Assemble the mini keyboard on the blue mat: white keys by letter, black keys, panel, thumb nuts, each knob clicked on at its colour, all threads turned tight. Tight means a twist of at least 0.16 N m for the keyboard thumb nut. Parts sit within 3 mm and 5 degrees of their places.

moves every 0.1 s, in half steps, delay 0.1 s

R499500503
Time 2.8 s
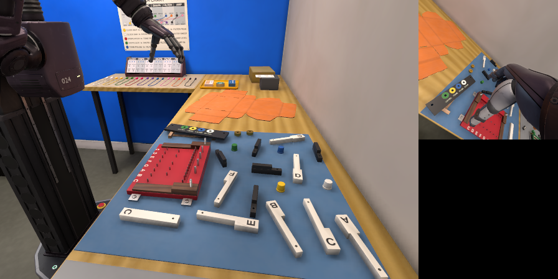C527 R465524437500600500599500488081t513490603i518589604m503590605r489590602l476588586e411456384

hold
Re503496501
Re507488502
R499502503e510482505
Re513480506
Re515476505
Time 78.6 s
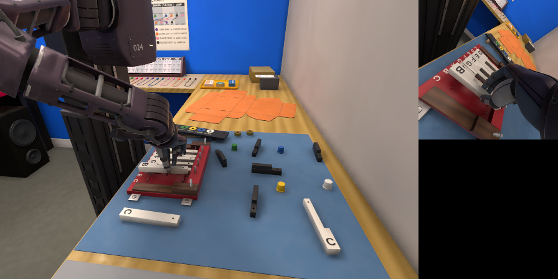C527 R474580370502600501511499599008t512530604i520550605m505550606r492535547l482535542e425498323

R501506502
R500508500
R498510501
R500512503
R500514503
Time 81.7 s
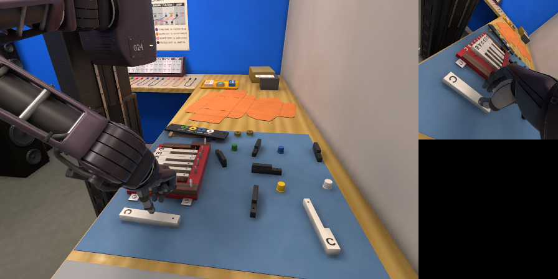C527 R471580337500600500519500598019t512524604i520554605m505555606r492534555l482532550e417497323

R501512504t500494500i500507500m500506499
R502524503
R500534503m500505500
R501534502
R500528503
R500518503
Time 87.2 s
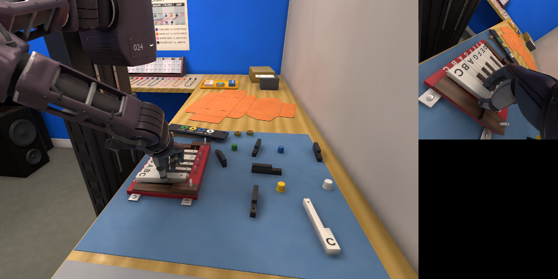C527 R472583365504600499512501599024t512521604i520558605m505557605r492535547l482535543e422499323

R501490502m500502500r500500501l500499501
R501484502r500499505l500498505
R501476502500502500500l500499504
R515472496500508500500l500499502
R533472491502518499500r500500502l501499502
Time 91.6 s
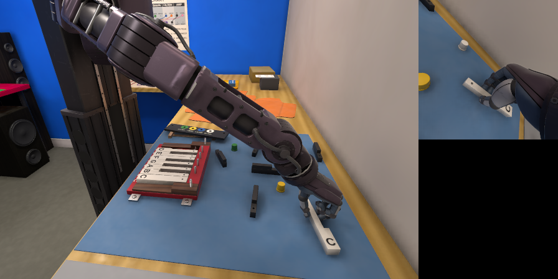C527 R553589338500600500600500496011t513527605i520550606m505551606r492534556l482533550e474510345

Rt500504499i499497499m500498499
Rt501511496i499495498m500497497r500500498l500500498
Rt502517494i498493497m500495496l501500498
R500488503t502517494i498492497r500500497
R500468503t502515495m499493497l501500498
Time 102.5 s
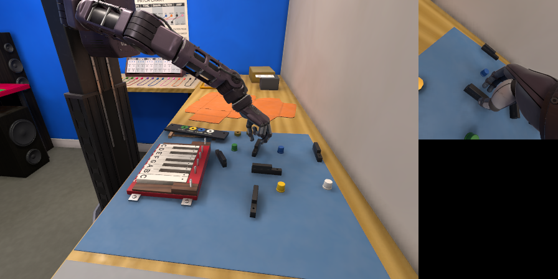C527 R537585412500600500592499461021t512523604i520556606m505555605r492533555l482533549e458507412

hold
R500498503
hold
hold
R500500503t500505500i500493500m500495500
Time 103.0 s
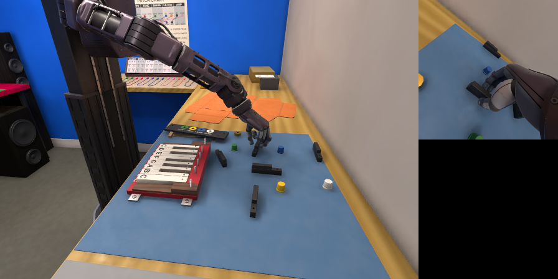C527 R537587412501600500592499461021t512523604i520556606m505555605r492533555l482533549e458508412

R501500502
Rt500505500i500492499m500495500
Rt500505500i500492499m500494500
Rt500503500m500495500
Rt500502499i499498499m500499499
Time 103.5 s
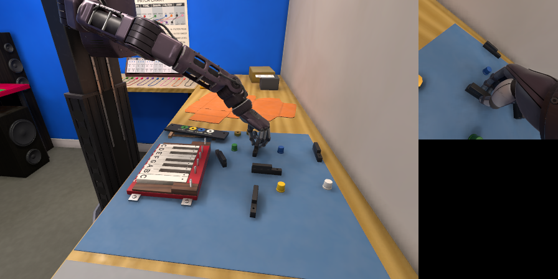C527 R538587412501600500592499461009t512526605i521547606m505548606r492533555l482533549e458509413

Rt501508497i499497498m500498498
R497496502t502515495i498495497m500496497r500500498l500501498
R498476501t502517494i498493497m500493497l501500498
R496452501500496500500i498492497r500500497l501501498
R479424498500482500500t502515495l501501498
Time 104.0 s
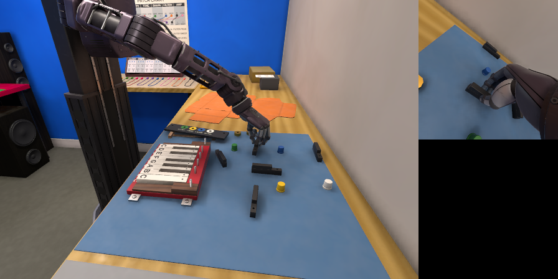C527 R537583412501600500592499462007t512529604i520548605m506549605r492533553l482533547e457505410

R460412497500466500500t502514495r500500498l500500498
R441424494500450500500r500500498l500500498e445428424
R428448493501438502500
R421472491501432502500r500500498l500500498e431468436
R421484491501430502500e429492443
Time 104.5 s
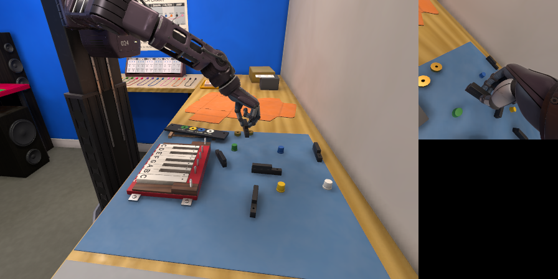C527 R523567410500600500600500503007t512529604i520548605m506549605r492533550l482534545e443491393

R422494492500430500500e429514450
R421498493500430500500r500501498l500501499
R422498492500432500500
R422498492503430500500
R422500492503430500500
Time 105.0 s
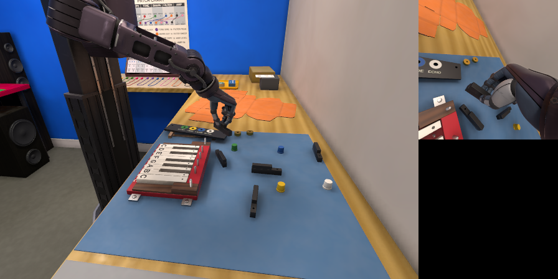C527 R504566407500600500581500558007t512529604i520548605m506549605r492534548l482535543e426497383

R422502492503430500500
R422506492500430500500
R424512491500430500500e478512494
R424528491500432500500e483512497
R430540492501438502500
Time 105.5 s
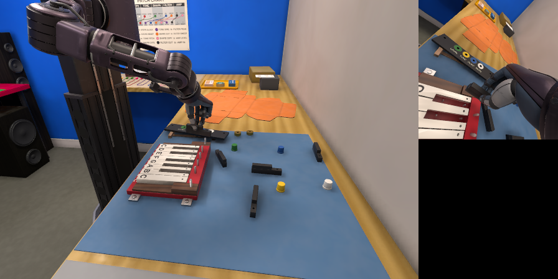C527 R486569405501600500535499594007t512529604i520548605m506549605r492534548l482535543e418502381

R448550496501456502500
R470548500501474502500
R488532501
hold
hold
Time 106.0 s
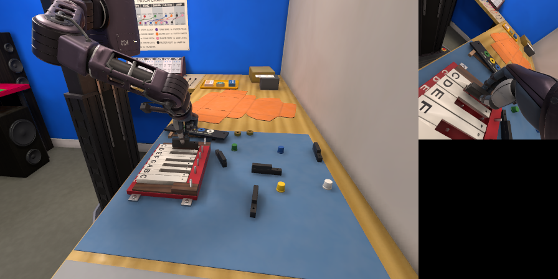C527 R478578404500600501514499599007t512529604i520548605m506549605r492534548l482535543e419507382

hold
R498502504498504494500
R496504505497510490500
R495506504
R497508502
R498512501
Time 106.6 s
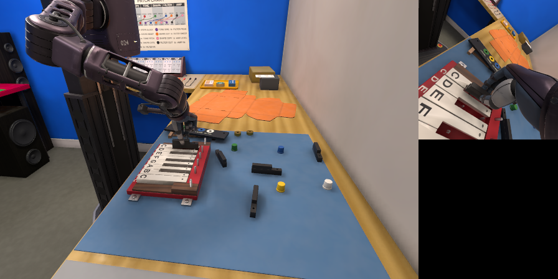C527 R478579404505600500518499598007t512529604i520548605m506549605r492534548l482535543e416507381

R500512503
R500514503
R500514503
R500510503
hold
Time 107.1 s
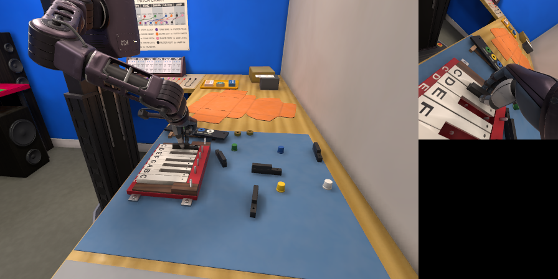C527 R478583404504600500518499598007t512529604i520548605m506549605r492534548l482535543e417509382

hold
hold
Rt501507498i499496499m499496498r500501500
Rt501500500i500499500m500499500r500500499
R500496503t500498500i500502500m500502500r500499500
Rt500496500i500504500m500505500r500499500
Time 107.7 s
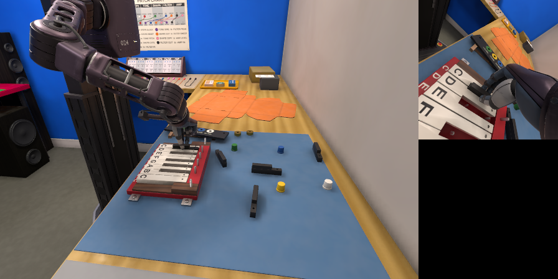C527 R478583404504600500518499598009t513527604i520548606m505549605r492535547l482535543e417509382

R498494501m500504500
R498490501t500498500i500505500m500504500r500500501l500500501
R500482503t501500500r500500502l500500502
R502476503500502500500t500501500r500500504l500499502
R510472500500512500500l501498505
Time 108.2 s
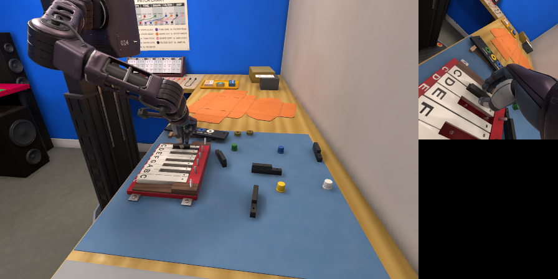C527 R478580404504600500518499598018t513524604i520554606m506554605r492534549l482535544e416508381

R521470495500524500500t499500500e498480494
R537474490501542502500t500499500r500501503l500500503
R551482488501556502500l500500502
R559490486501566502500r500500503
R561494485501568502500
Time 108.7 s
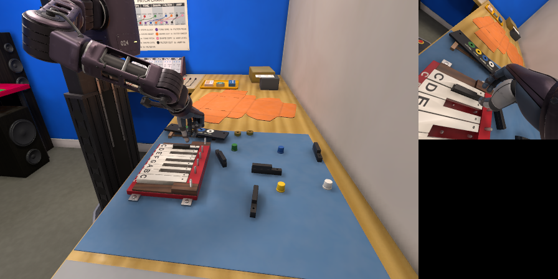C527 R486575402503600500548499588018t512524604i520555606m506555605r492534554l482533549e416504380

R561498485501568502500e518488504
R561500485501568502500e529480506
R559504486500568500500e536476508
R557508486500564500500e544476513
R545514490500550500500e543482515
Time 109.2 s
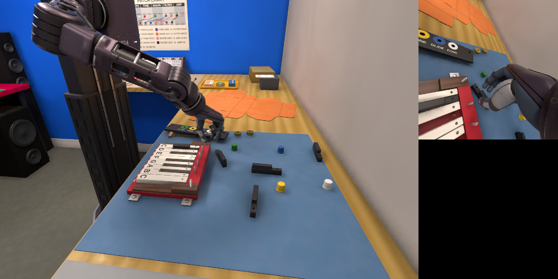C527 R502575397501600500589499546019t513524604i520555606m506555605r492534555l482533550e424500382

R530518493500536500500e535488514
R513514498e521496509
R504506499500508500500
R500500503
hold
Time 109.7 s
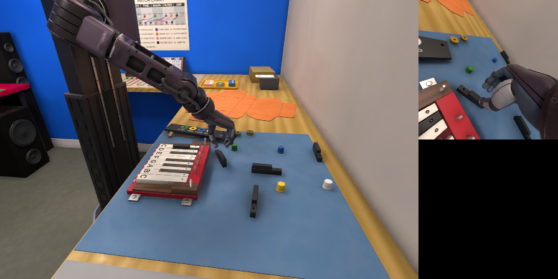C527 R507578396501600500597499526019t513524604i520555606m506555605r492534555l482533550e429498385

hold
R498520504t500499500i500501500m500501500
R496540505498500501500
R498544504
R500532503
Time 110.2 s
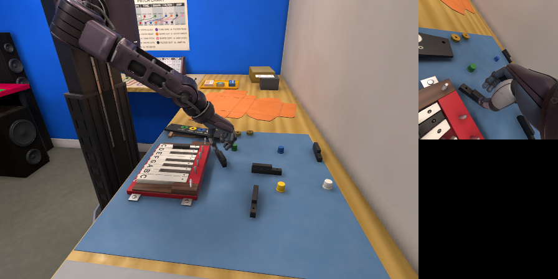C527 R507583396500600499597500526020t512523604i520555606m506555605r492534555l482533550e431502386

R500518503
hold
hold
hold
R498500501t500505500i500494500m500495500
hold
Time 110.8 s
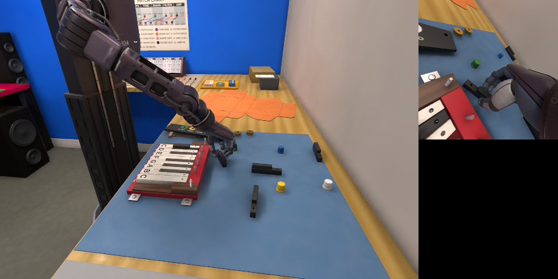C527 R507587396500600499597500526019t512524604i520554606m506555605r492534555l482533550e431504387

R497500500i500494500m500495500
R500498500t500504500i500494500m500494500
Rt500504500i500493500m500495500
Rt500501499i500497499m500499499
Rt501507498i499496498m499498498
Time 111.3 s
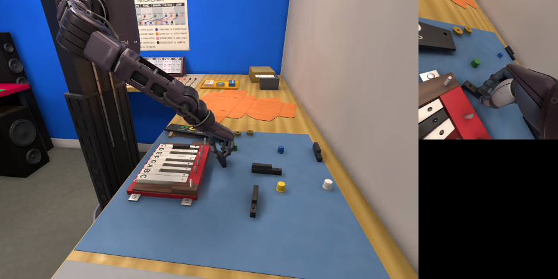C527 R507587396500600499597500526009t512526605i521547607m506548606r492534555l482533550e431505387

R498496504t502513495i498495497m499495497r500500498l500500498
R498478504t502517494i498493497m499493497l501500498
R496454501500502500500t502515495r500500497
R489428495500516500500i498491497l501500498e479444481
R480416490501532502500r500500498e462438475
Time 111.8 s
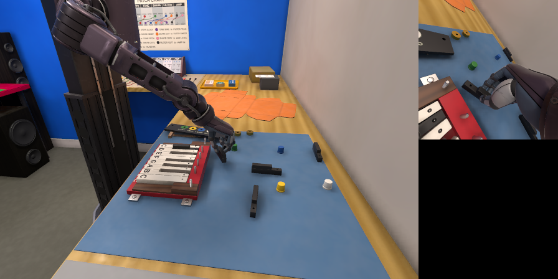C527 R506580395500600499597500522007t512529604i520548606m505548605r492534552l483533548e429499384

R471424484501548502500r500500498l500500498e448458473
R463448480500560500500e440486475
R462468475499566498500r500500498l500500498e450506482
R464478474499566498500e462508488
R465490476500566500500r499500498l500501498
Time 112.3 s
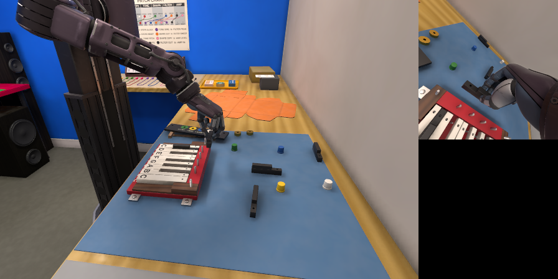C527 R498567390500600500597500474007t512528604i520548606m505548605r492534550l483533545e417494379

R464496477500566500500
R464500477500564500500
R462500475500564500500t501514495r500501499l500501499
R462500475500564500500e503500500
R461500477500564500500e508494501
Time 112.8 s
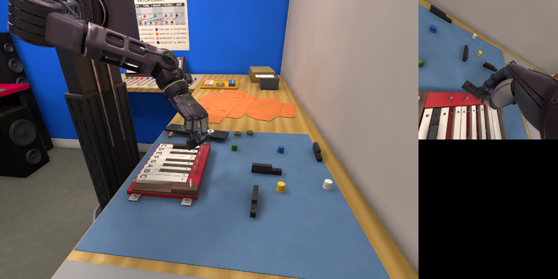C527 R489567383500600500568500426007t512528604i520547606m505548605r492534548l482534543e414496379

R464500477498564501500
R464502477498566501500e515498504
R464506477498564501500r500501499l500501500e521486505
R464512477500564500500e530478508
R464526477500564500500e534476510
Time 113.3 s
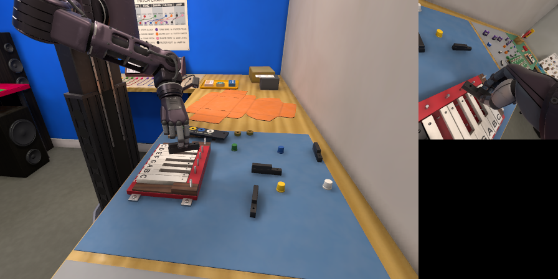C527 R479568377500600500519500402007t512528604i520547606m505548605r492535547l482535543e418494380

R465538479498560501500e539488513
R474546484498542501500e534502512
R487544492500524500500e521514509
R494528499
hold
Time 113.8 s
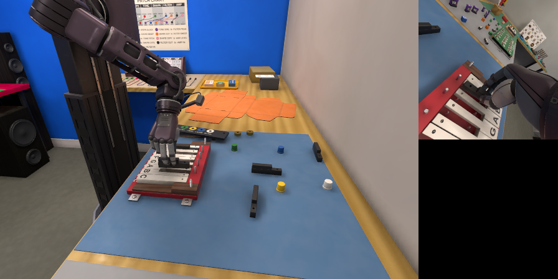C527 R474578373500600500487500401007t512528604i520547606m505548605r492535547l482535543e425494382

R500500503
hold
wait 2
R500500503497506500500
R501502502495512496500
R501504502
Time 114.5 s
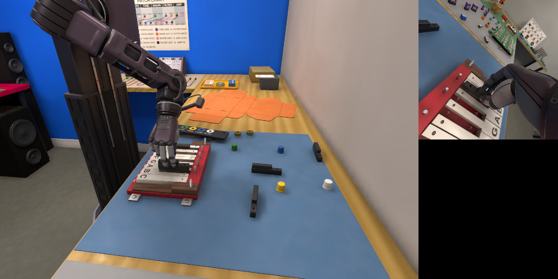C527 R474579373500600499485499401007t512528604i520547606m505548605r492535547l482535543e426495382

R500504500499506498500
R498504501500502500500
R497506502
R497510502
R497512502
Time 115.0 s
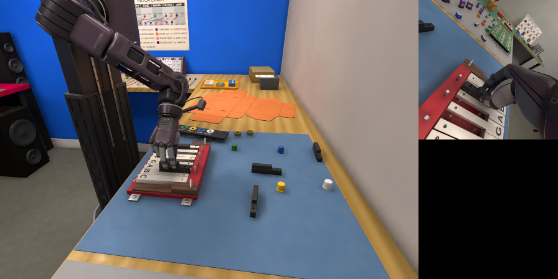C527 R474580373501600498481498402007t512528604i520547606m505548605r492535547l482535543e426496383

R500512503
R500512503
R500508503
R500504503
hold
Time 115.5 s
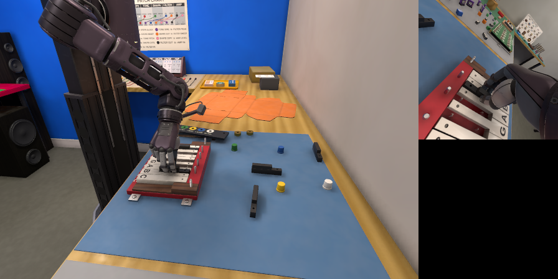C527 R474583373501600498481498402007t512529604i520547606m505548605r492535547l482535543e427498383

hold
R500496503t501511497i499493498m500495498r500501500
Rt500504499i500498499m500498499r500501500
Rt500499500i500501500m500501500r500499500
Rt500497500i500503500m500503500r500499500
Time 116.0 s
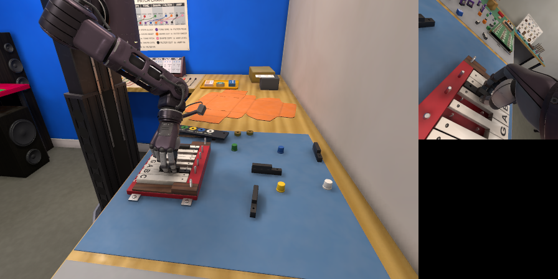C527 R474583373501600498481498402008t512528604i520548606m505549605r492536547l482535543e427498383

R498494501t500496500i500504500m500504500
R498490501i499503500
R500482503t501500500i500505500m500503500r500500501l500499501
R500474503t501501500r500499505l500498504
R502466503500498500500t501500500l500499503
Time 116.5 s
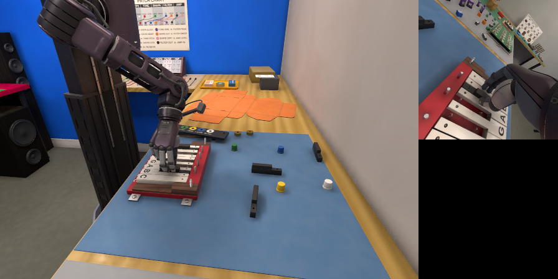C527 R474581373501600498481498402017t512524604i520553606m505554605r492535548l482535544e426496383

R508460507500496500500i500500499l501499504e495474496
R523458515500486500500r500500502l501499503e506472501
R539460523501476502500r500500502
R551474529501470502500
R555486532501466502500r500500502l500500501
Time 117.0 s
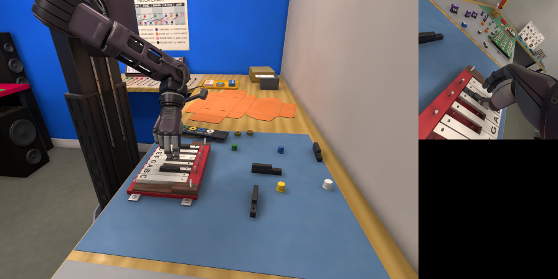C527 R480571376501600499493499400018t513524604i520554605m505554605r492534553l482533549e428491383

R552494531500468500500l500500501
R548498529500470500500l500500501
R538498525502476499500
R527498517502482499500
R514498509
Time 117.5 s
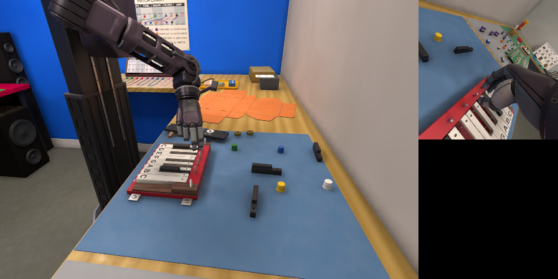C527 R492571382501600500517500402018t513524604i520554605m505554605r492534555l482533550e433491386

R504500505
hold
hold
hold
B503497502
B510491510
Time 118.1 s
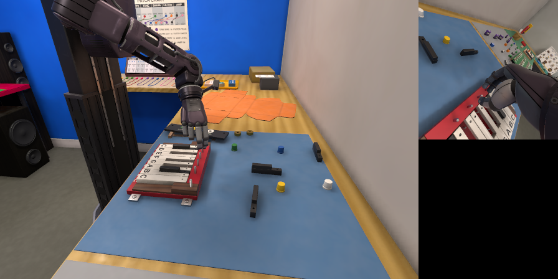C527 R493571383501600500520500402018t513524604i520554605m505554605r492534555l482533550e434491386

B521482520
B532474530
B541467538
B546462543
B549460546
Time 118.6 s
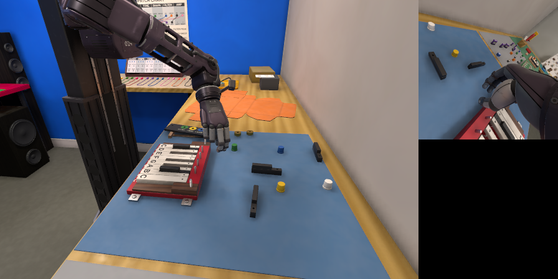C527 R512570376501600500529500404018t513524604i520554605m505554605r492534555l482533550e457491372

B547462545
R498496505498500501500 B544464542
B537470535
R496496506 B529476527
B518485517
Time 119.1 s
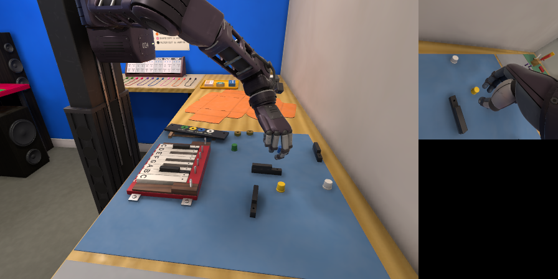C527 R544571370500600500543500410018t513524604i520554605m505554605r492534555l482533550e488491358

hold
hold
R496496506 B500500500
R508498510500494500500
R523504517500484500500
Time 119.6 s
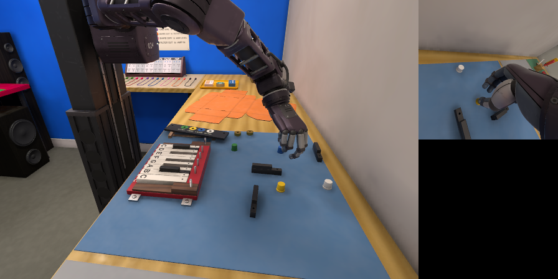C527 R548570370501600499545499411018t513524604i520554605m505554605r492534555l482533550e491491357

R535502530500474500500
R539498545500468500500
R543496552500464500500
R548498552500462500500
R550498552500460500500e524500529
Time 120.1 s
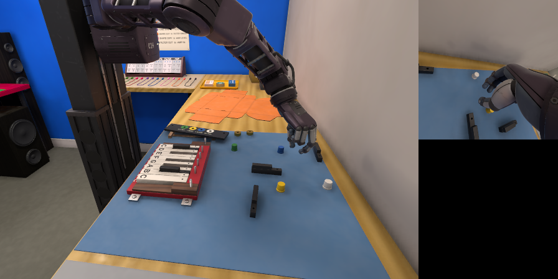C527 R558571379500600500566500424018t513524604i520554605m505554605r492534555l482533550e496492363

R549498550500460500500
R550498552499462498500
R547500551501462497500
R548504552502462499500
R547506551500460500500e524506540
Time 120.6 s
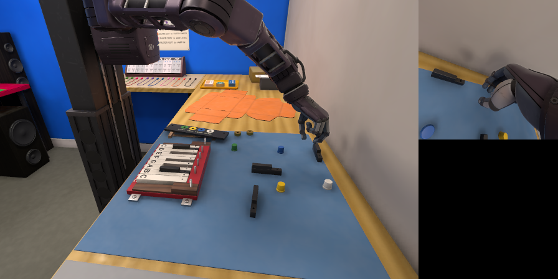C527 R571571391500600500587500450018t513524604i520554605m505554605r492534555l482533550e501494371

R547512551500462500500
R543518546499466498500
R531528535501474497500
R519530523499482498500
R509520512500492500500
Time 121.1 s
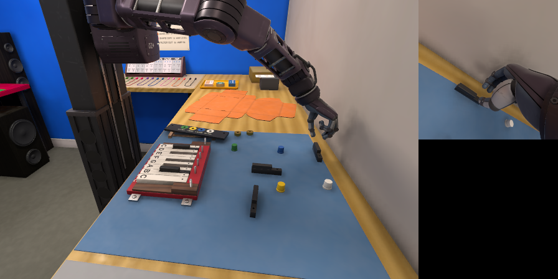C527 R581576402500600500597500477018t513524604i520554605m505554605r492534555l482533550e506499380

hold
hold
hold
R499512498i500501500m500501500
R501526497
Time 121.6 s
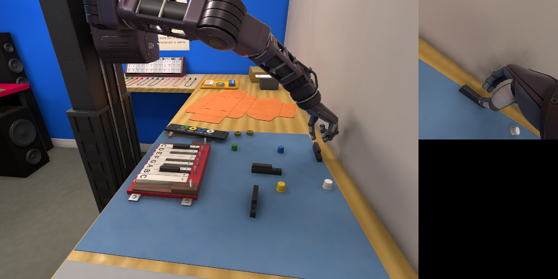C527 R582579402500600500598500479018t513524604i520555605m505555605r492534555l482533550e506500381

R502536499500498500500
R501534502
R498528501499500498500
R498520501
hold
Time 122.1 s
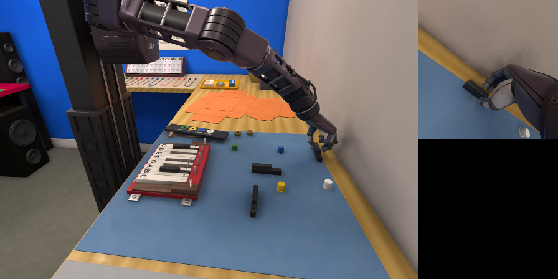C527 R582586402500600500598500480019t513524604i520555605m505555605r492534555l482533550e506507384

R499502503
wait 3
R499500503t500504500i500496500m500495500
R501500502500498500500
Rt500504500m500495500
Rt500504500i500496500m500494499
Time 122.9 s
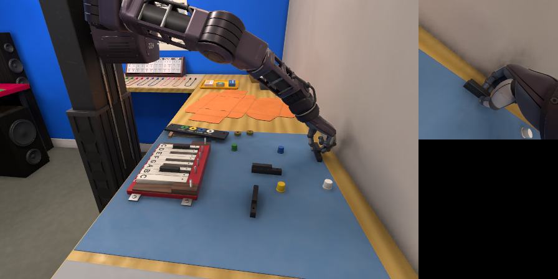C527 R583587402500600500598500480012t513527604i520552605m505551606r492534555l482533550e506507385

Rt500504500
Rt500499500i500496500m500500499
Rt500505499i499499500m500498499
R498496501t501511497i499498499m500496498r500500499l500500498
R496478501t501517494i499495498m500493497r500500497
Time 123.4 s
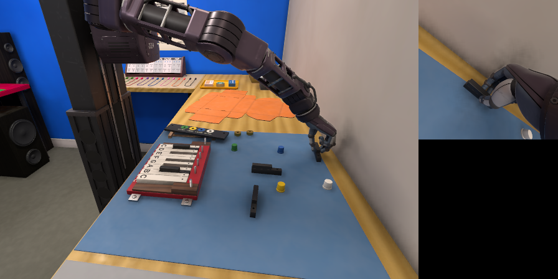C527 R583587402500600500598500481009t513528605i520550606m505549605r492534555l482533550e506507385

R494452502t501515494i499494497l501500498e501458480
R484420502500494500500i499492497m499491496r500500498l501501498
R470400499500486500500t501514495r500500498
R444402498501474502500r500500498l500500498
R419414496501464502500
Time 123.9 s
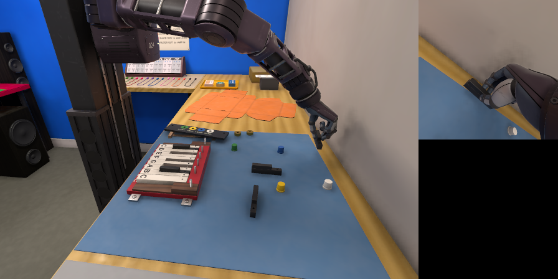C527 R579571402501600500599499487007t513530604i520549605m504548605r492534551l483534547e503492373

R398440496501456502500m500493497r500500498l500500498
R385460496500450500500
R379480497501446502500r500500498l500501498e419486415
R379490497501444502500e415502423
R376496496501442502500e412508431
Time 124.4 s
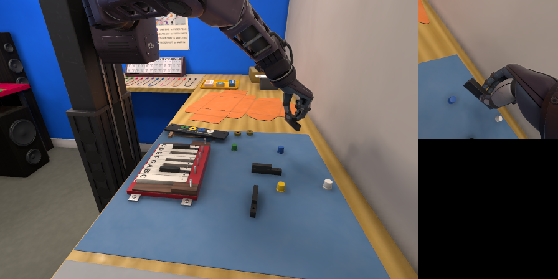C527 R553559400500600500597500526007t513529604i520549605m505548605r492534549l482534544e484485351

R376500496501444502500r499501499l500501499e411510440
R375500496501444502500e404516444
R375500496500444500500e400520450
R377500497500442500500e403518460
R376500496501442502500t500515495r500501499e404516468
